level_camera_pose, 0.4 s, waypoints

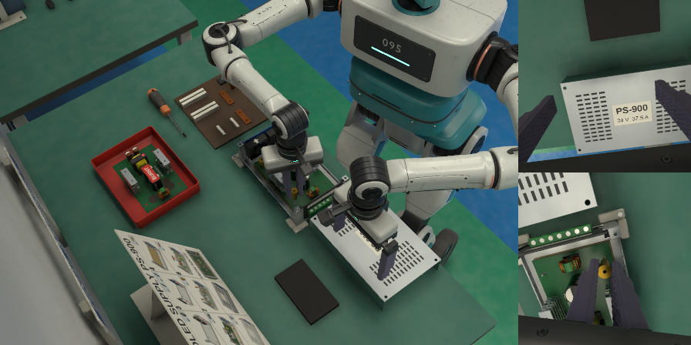R -9 1192 789, 0 100 0, -98 0 -20, 16. L 122 1099 576, 0 100 0, -57 0 82, 128. Base. Camera 1267, -6 81 58, 100 8 0
R498798447500600500402500480016 L531775394500600500443500582128 B500500500

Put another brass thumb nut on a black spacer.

R497801448500600500402500480000
